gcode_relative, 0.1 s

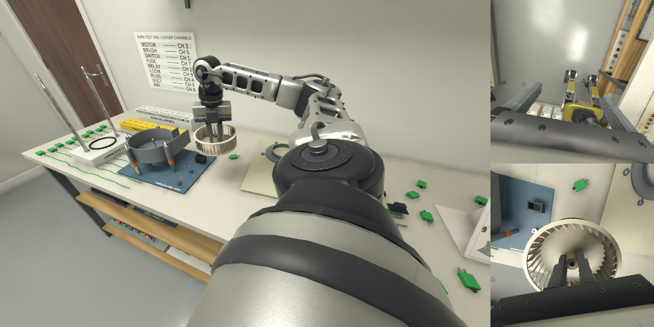R 372 -510 192, 0 0 -100, -87 -50 0, 20. L 298 164 443, 0 0 -100, 0 -100 0, 110. Base. Head -66 38. Camera 73 -79 488, 32 -72 -61, -91 -41 0

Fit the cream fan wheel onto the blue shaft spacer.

T1 G91 G1 X0.0 Y0.0 Z0.0 A0.0 B0.0 C0.0 S0.1
M100 (base) 22.4 0.0 0.1
